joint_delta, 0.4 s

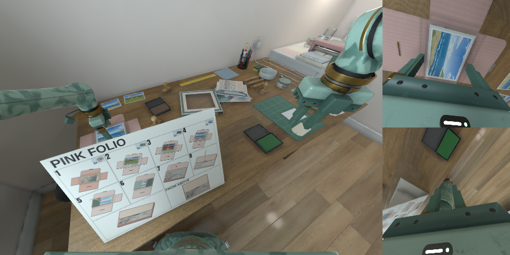R joints 102 66 -71 121 150 -136 -58, 427 -306 250, 0 -1 -100, -26 -97 1, 28. L joints 106 50 -120 74 121 -75 -20, 574 399 31, 1 1 -100, 88 47 1, 102. Torso joints 236. Base. Head 0 50. Camera 188 0 515, 64 0 -77, 0 -100 0

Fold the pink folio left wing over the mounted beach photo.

R498500501500498501499500 L618516481592553412559503 B500500500
